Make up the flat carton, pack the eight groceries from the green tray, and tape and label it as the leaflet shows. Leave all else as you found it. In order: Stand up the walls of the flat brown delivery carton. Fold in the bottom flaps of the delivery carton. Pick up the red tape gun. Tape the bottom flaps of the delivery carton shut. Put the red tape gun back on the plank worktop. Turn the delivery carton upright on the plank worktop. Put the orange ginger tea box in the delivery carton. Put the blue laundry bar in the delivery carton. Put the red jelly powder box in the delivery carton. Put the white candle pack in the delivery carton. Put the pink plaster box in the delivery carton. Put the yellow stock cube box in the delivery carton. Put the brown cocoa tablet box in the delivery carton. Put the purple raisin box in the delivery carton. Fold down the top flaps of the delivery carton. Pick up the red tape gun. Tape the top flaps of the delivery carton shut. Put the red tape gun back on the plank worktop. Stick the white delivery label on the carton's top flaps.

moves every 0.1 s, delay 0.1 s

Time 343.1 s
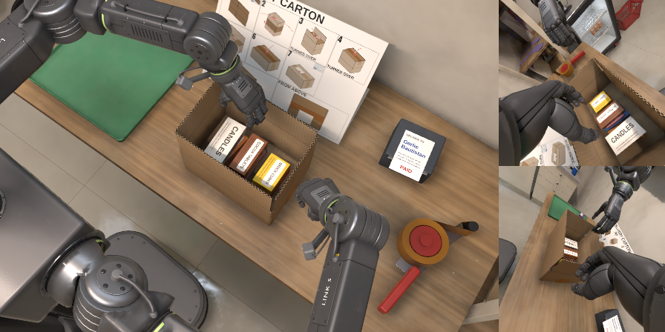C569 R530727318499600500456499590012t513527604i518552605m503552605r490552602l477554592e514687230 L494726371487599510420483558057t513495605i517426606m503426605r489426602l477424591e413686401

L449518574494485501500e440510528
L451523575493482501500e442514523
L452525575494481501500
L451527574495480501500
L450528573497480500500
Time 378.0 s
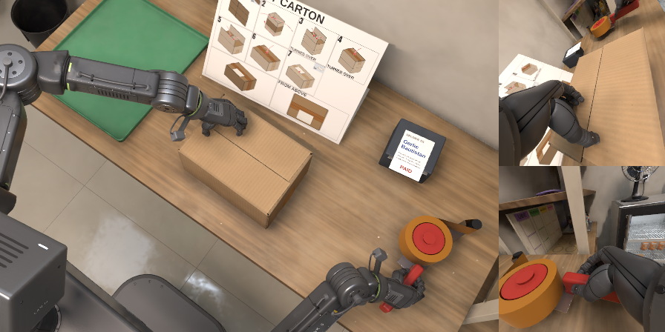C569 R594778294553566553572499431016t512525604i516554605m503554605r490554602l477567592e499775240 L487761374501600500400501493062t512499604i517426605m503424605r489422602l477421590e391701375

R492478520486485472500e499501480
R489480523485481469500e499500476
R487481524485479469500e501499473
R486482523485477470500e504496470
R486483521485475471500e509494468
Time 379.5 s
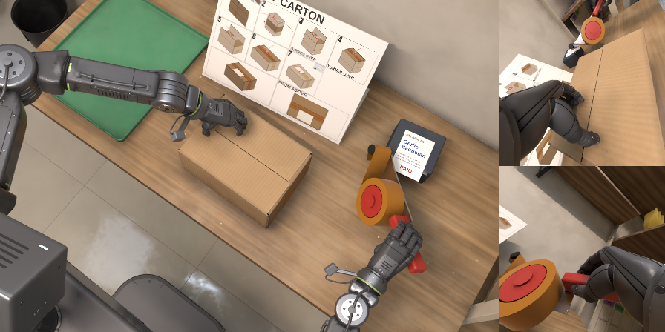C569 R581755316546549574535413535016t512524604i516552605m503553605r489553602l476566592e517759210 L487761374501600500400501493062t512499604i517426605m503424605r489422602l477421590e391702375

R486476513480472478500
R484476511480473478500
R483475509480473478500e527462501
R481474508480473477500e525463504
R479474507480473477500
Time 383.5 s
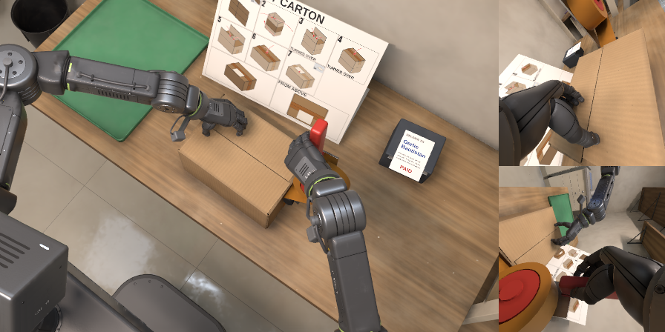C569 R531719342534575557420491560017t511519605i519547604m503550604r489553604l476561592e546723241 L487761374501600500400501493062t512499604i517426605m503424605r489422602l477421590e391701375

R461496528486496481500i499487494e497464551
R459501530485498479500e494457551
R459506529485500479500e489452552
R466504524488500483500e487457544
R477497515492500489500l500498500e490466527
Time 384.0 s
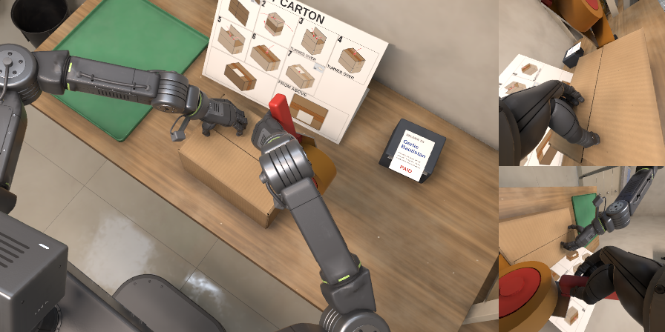C569 R518719352553573542420527554016t512520604i519548604m503551605r489553603l476560591e544709260 L488761374501600500400501493062t512499604i517426605m503424605r489422602l477421590e391701375

R487488507497500496500t511543477e494474513
R493484502e497481505
R493485503e498483502
R489490508e496482505
R484495512e495481506
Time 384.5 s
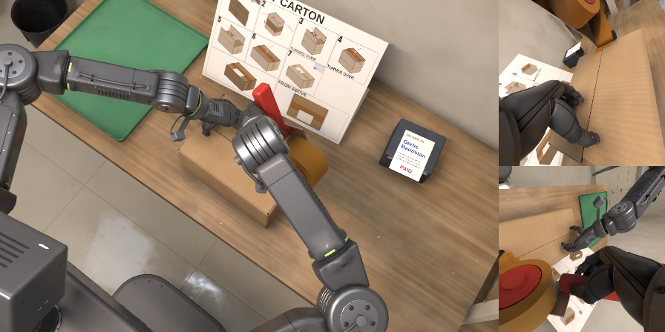C569 R513715355559571538423536553016t514521604i519549605m503551605r489552603l476560591e541698268 L487761374501600500400501493062t512499604i517426605m503424605r489422602l477421590e391701375

R482499513e493481509
R485500512t507540478i498483492r501492497l500499500e494485507
R491502508e496492505
Re499498501
hold
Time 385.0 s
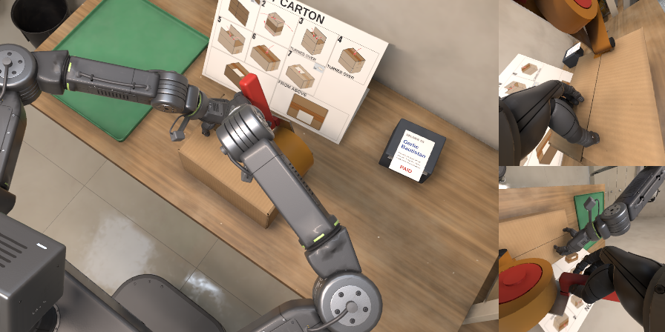C569 R507714359559571538423536553016t516522604i523550605m503552605r489552603l477560591e539690272 L487761374501600500400501493062t512498604i517425605m503423605r489422602l477421590e391701375

R500502500
Rt505540479i493482492m500493497l501499500
hold
Re501512502
Ri491482491r501491496e501522505
Re499529509
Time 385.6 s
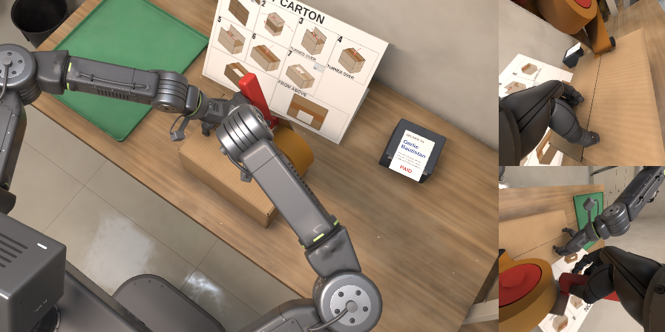C569 R507714359559571538423535553016t515522604i525549605m503552605r489552603l478560591e539690272 L487761374501600500400501493062t512498604i517425605m503423605r489422602l477421590e391701375

Ri491481491
hold
Ri493480490l501500500
hold
hold
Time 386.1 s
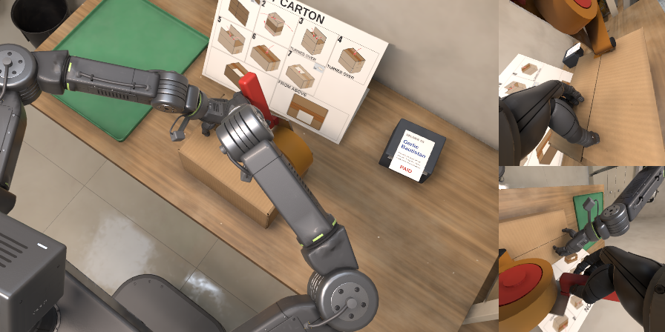C569 R507714359559572538423535553016t514522604i521550605m503552605r489553603l478560591e538697274 L487761374501600500400501493062t512498604i517425605m503423605r489422602l477421590e391701375

Rt507540478i499480490 L487493505
R500502500502499500500 L473477509
R492503497506496497500t508539479l499499500 L453466509
R481504494510493494500e504497492 L439462504t500496500i500502500m500502500r500502500l500501501
R475504498510493494500i496479490e500491498 L429465500t500494500i500508500m500508500r500508500l500506502
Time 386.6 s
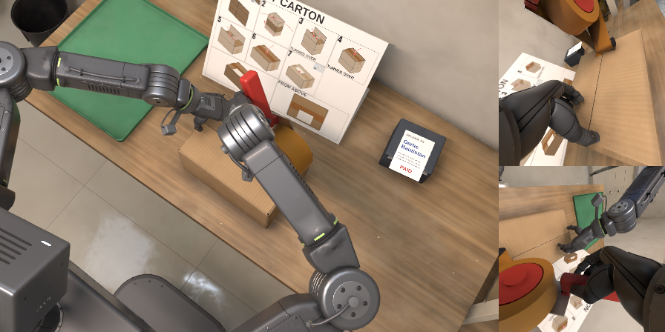C569 R507714360559571540422535553016t513523604i521551605m503552605r489553603l478560591e539697274 L481756376500600500400500493062t513497604i517423605m503422605r489422602l477421590e384699375

R472502506e494484507 L425468498i500510500m500511500r500510500l500510502
R472502515t507539479r502490496l500498500e488482516 L424470499t500495500i500504500m500505500r500505500l500505501
R472502520i500480491l501498500e484480520 L428473500500500500500t500495500i500504500m500504500r500504500l499501499
R472501521e482483522 L448485503505498494500t500494500m500501500l499500498
R471501520 L471497504510495488500t500499500m500502500l499495498
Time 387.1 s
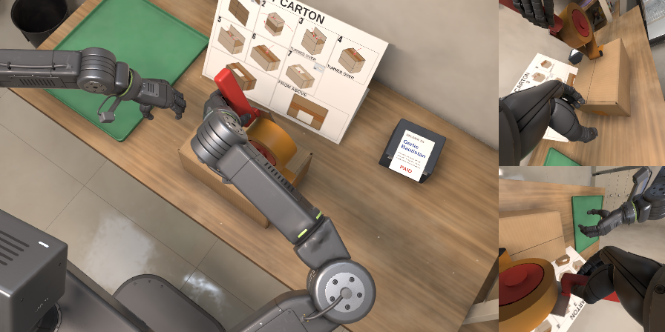C569 R497715363560563548422536551016t512523604i516551605m503553605r490553603l477559591e536691277 L452744377501600500400501492047t513490604i517431605m503431606r489431602l478432593e355697368

R471501520i497479490r500491496 L489504504513494482500t500496500i500502500m500502500l499500498
R472501520 L498506503514495480500t500501500i501500500m500501500
R472501521 L499503501513497479500l500502500
R471501521 L499500498513498479500
R471501520 L498497497512500480500
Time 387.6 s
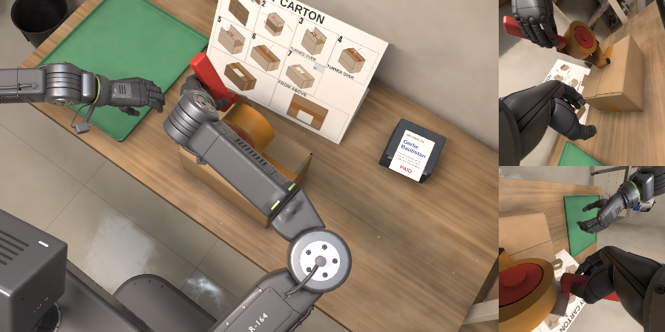C569 R485715372560563548422536551016t513523604i519551605m503553605r490554603l479558591e527687287 L446744380522596516404524488042t513487604i518433605m503433606r489433602l477431591e340702360

R471501520 L497496495512502481500
R472501520 L496495496511503483500
R476500518502499503500 L496496496511505485500
R496497502507499510500 L496496495510506488500
R520495484514500519500 L496496495510507490500
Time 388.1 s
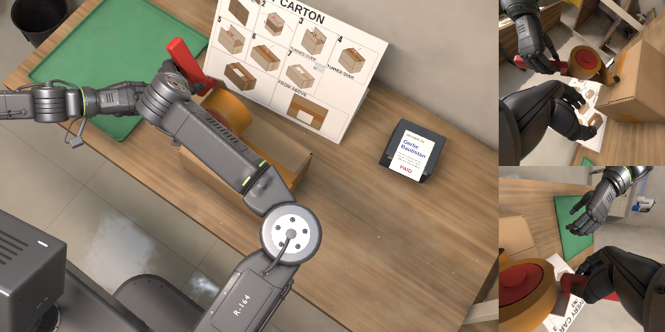C569 R474715380560563549421536550016t513523604i518551605m503553605r490554603l479558591e517687296 L445742379546583530413550495043t513488604i518433605m503433606r489433602l477431592e333705353

R544497467521500528500 L496496493510509492500
R558503458525500533500 L498496493510510493500
R562514454526500536500e563575411 L498497492510511495500
R561525455526500537500t507539480i498481491m501490495r501493498l499498500e547590406 L498498494509512496500
R557535459524500535500e525597406 L499498494509513498500
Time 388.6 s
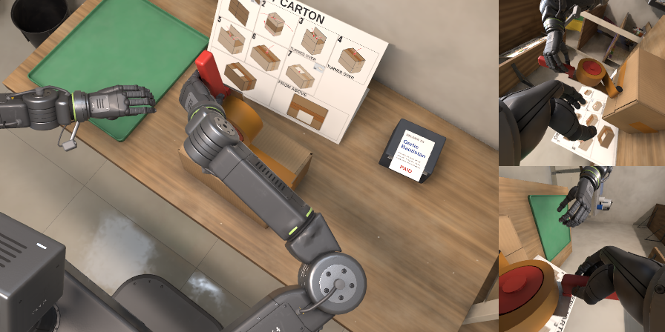C569 R487712370539564566416495554016t509522604i518549605m503552605r489554603l478559591e537701276 L444739377560573534420559513043t513488604i518433605m503433606r489433602l477431592e329705350

R552538464523500532500e507590411 L500499493508514500500
R543531467521501527500t500539479i495478489l499498500e496568424 L501496489508515502500
R533528472517501521500t499530488i494482492m500494498r500498500l500499500e492546440 L501495486508515504500
R522520481512501513500t499511497i498494498m500498499r500499500e493526462 L504495486509516506500
R513511490506501507500t501499500i503500500m500500499r500500499l501502500e496512481 L506495488509516508500
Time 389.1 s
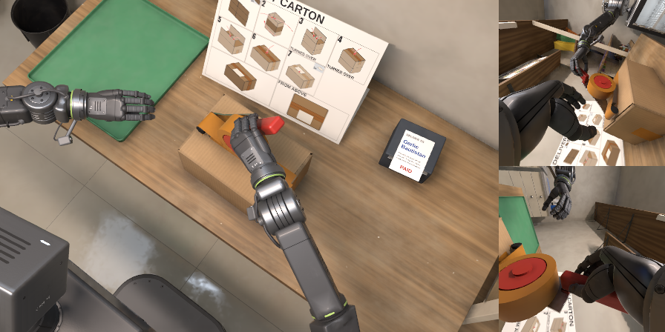C569 R504725357512553584428446544015t516523604i518552605m503551604r490550602l477556591e542733244 L444738374566568530426557535043t513488604i518433605m503433606r489433602l477431592e329705349

Rt502499500i505501500m500501500r500501499l500503500e498505493 L509495488509516510500
Rt501499500i502502500m500502500r500502500l500504500 L511493488509516512500
Rt500499499i502503500m500503500r500503500l500503500 L514491486510515514500
R500499498500500501500t499496499i501507500m500506500r500508500l500506500 L516490486511514516500
R504499497496499508500t497496500i499507500m500507501r500509500 L519489486512512518500
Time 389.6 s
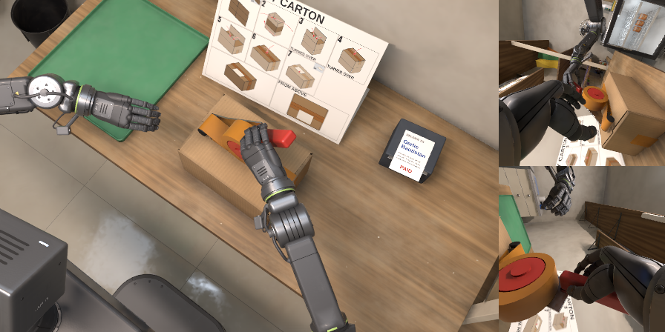C569 R507728355510549587432439542021t517519604i522554605m503553604r490552602l478560591e541736238 L448736369563574525429542557043t513488604i518433605m503433606r489433602l477431592e334704354

R509496496491497515500t496497500i498505500m500506501l499503500 L522488486514511520500
R516488493488495516500t495500501i497502500m500504501r500504501l499500500 L525487485515509522500
R522479491487492513500t498502500i497501500 L527488484517507523500
R527471489483485513500 L529489483519504524500
R528466488479478517500 L531491482521501525500
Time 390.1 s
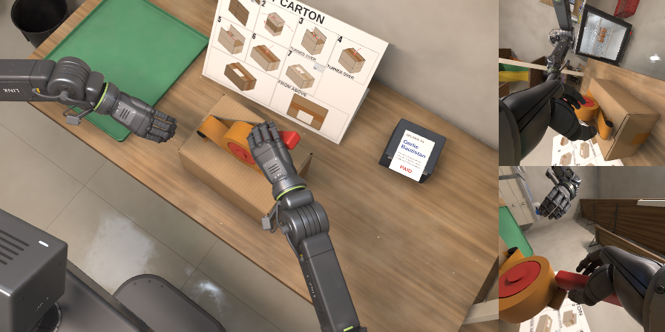C569 R511726353498559581440435546032t512516604i520561605m503561605r490561602l477564591e544729237 L456732363546583531432510573043t513488604i518433605m503433606r489433602l477431592e348698365

R527463488477472520500t500501500i499500500 L533493480523499525500
R524464488478472520500 L533495479525497524500
R517473490484479515500 L533497477527496522500
L532498475529495519500
L531499473530494515500e588452480
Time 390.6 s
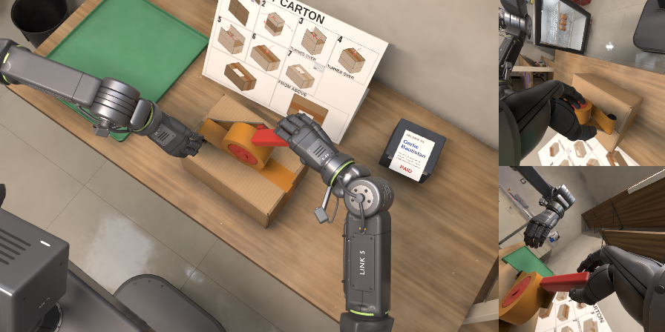C569 R521714349461574555441434546030t513518604i518561605m503561605r490561602l477564591e545723247 L468730357517580557436465569043t513488604i518433605m503433606r489433602l477431592e378682372

L529500473530494512500e584449467
L520500480522496507500e560460469
L511500488
L502500496505499501500
hold
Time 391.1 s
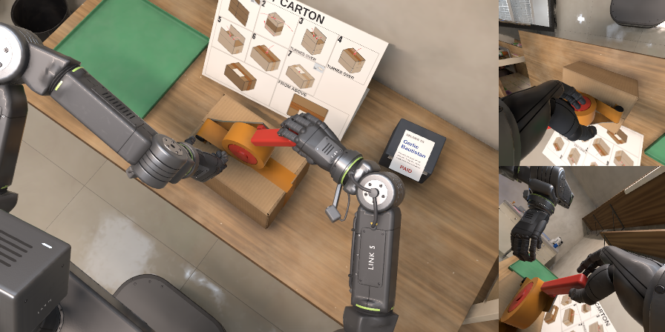C569 R522713347456574551441433546030t513518604i518561605m503561605r490561602l477564591e545722249 L479729349501557582440434546043t513488604i518433605m503433606r489433602l477431592e406665363

L498500500
hold
hold
hold
hold
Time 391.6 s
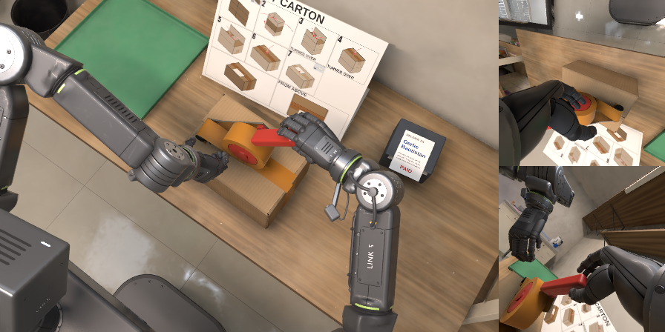C569 R522713348456574551441434546030t513518604i518561605m503561605r490561602l477564591e545722249 L478729349500556583440434545043t513488604i518433605m503433606r489433602l477431592e407664362

R497499499
hold
hold
hold
hold
L518500493500497500500e523491486
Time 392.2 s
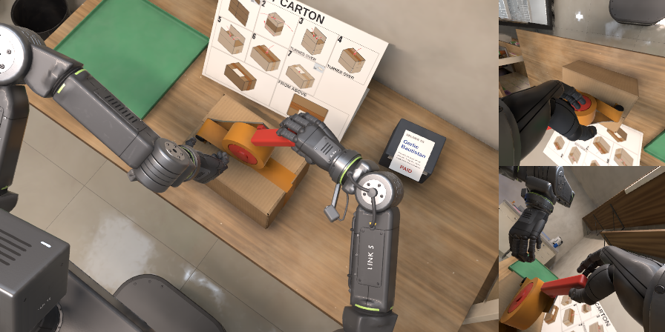C569 R521712347456574551441434546030t513518604i518561605m503561605r490561602l477564591e545722248 L479729349500556583440434545043t513488604i518433605m503433606r489433602l477431592e407664362

L539500486500493500500e545490474
R499499499 L556499480500490501500e562495466
L562500479500489500500e563505466
L555500489500492500500
L544500505
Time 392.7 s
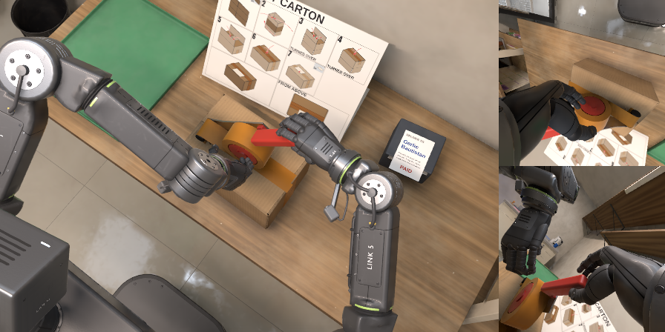C569 R521712347456574551441434546030t513518604i518561605m503561605r490561602l477564591e545722248 L493729344492556582437433540043t513488604i518433605m503433606r489433602l477431592e423662353

L534500522
L527499533
L520500533
L514500526t500497500i499503500m500503500r500503500l500503500
L507500515t500495500i499505500m500505500r500505500l500505500
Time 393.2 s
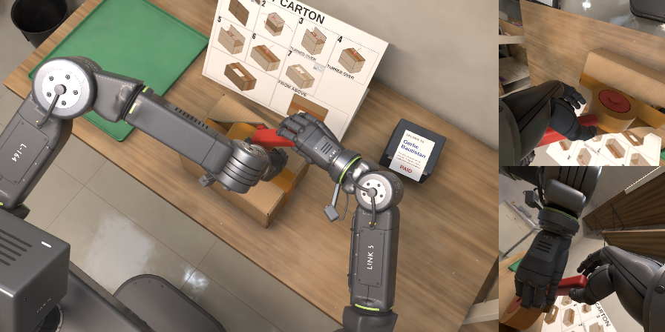C569 R521712347457574551441434546030t513518604i518561605m503561605r490561602l477564591e545722248 L508730351488557582436433537043t513488604i518433605m503433606r489433602l477431592e432668350

L503499507i500505500m500505500r500505500
Lt500496500i500505500m500506500r500505500l500505500
Lt500496500i500505500m500506500r500505500l500505500
Li500506500m500506500r500506500l500505500
Lt500496500i500506500m500506500r500506500l500505500
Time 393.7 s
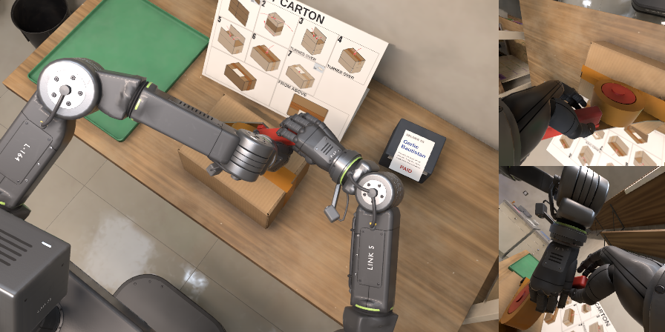C569 R521712347456574551441434546030t512518604i518561605m503561605r490561602l477564591e545722248 L510730354489556582436433538030t513483604i518440605m503441606r489439602l477438592e433670350

Lt500496500i500506500m500506500r500506500l500505500
L498499500t500496500i500506500m500506500r500506500l500505500
Lt500496500i500506500m500506500r500506500l500505500
Rt501500501 Lt500499499i500502499m500502499r500507500l500506500
Lt501487497i500506498m500503498l500506500
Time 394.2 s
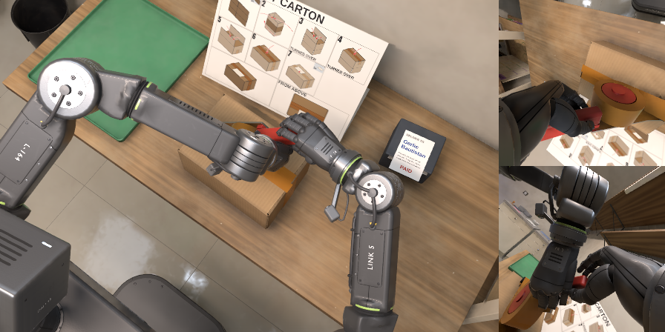C569 R521712347456574551441434546030t512518604i518561605m503561605r490561602l477564591e545722248 L510730355489556582436433538020t513480605i518448606m503448606r489448603l477445592e433670350

Rt502499501 Lt502475492i499511496m501505497r500504499l500504500
Rt502499500 Lt503468487i499514494m501507496r501506498l499501500
Lt502470488i499515494m501508496r501507497
Lt502470487i500517493m500510496l500501500
Lt502470488
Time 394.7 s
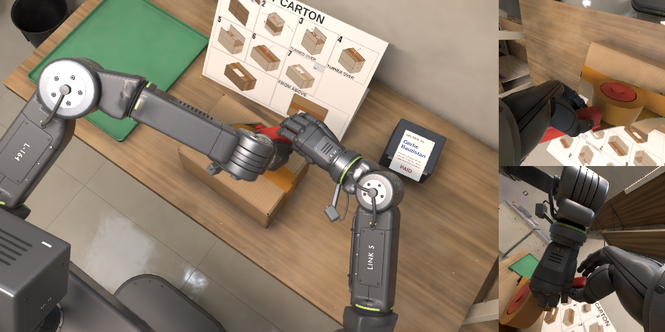C569 R521712347456574551441434546030t512518605i518561605m503561605r490561602l477564591e545722248 L510730355489556582436433538016t514477604i517448605m504449605r489450603l476450592e433670350

Lt502471488l501501500
Li498516494m500509496
Rt502499500
R499498499t502497500i500503500m500503500r500503500l500502500
R503493497500500499500t502494500i500505500m500505500r500505500l500504500
R508486494499500498500t502494500
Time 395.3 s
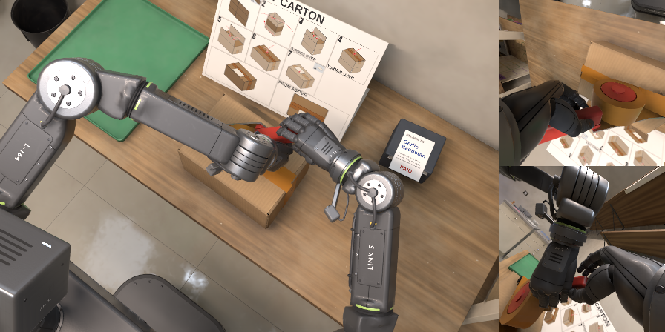C569 R521712347456574551441434546033t513516605i518562605m503562605r490562602l477564591e545722248 L510730355489556582436433538016t514478604i519449605m503450605r489450603l477450592e433670350

R514478490499501496500
R518472488498501495500t499499500
R519471488498502494500t499501500
R518476488498502492500 L497497501499501498500
R516500487496504486500t499501500 L490487506495507492500
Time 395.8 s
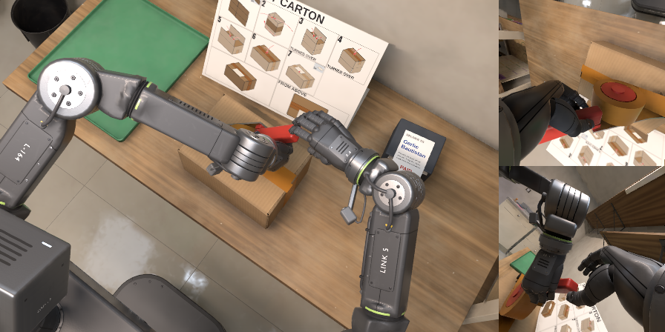C569 R528704343461577550438438548041t513512605i518566605m503566605r490566602l477567591e547716248 L510730355489556582436433538016t514478604i519449605m503450605r489450603l477450592e433670350

R515526484494505479500 L480474512490513485500
R514546482492506474500 L468463521485512476500
R512554482492507472500 L457458528481507471500e408504544
R513558481491507472500 L449462535477503467500t500470488i498517493m501508497e396518541
R512559482491507472500 L444468539475501465500e391532534
